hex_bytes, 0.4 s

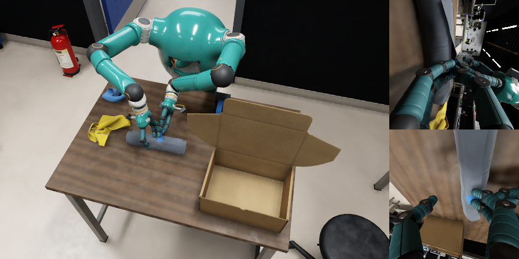R -174 1102 761, 22 92 -32, 32 24 92, 65, tips 0 -41 146, 12 41 147, -12 40 147. L -141 1113 830, -25 21 -94, -6 -98 -21, 0, tips 0 1 145, 12 -6 147, -12 -2 146. Base. Camera 1184, 1 80 60, 100 -1 0

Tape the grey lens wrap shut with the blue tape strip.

7E57F982F74D9807997A3800800800800800800800800800800800800800800800FFF800800800800800800800800800800800800
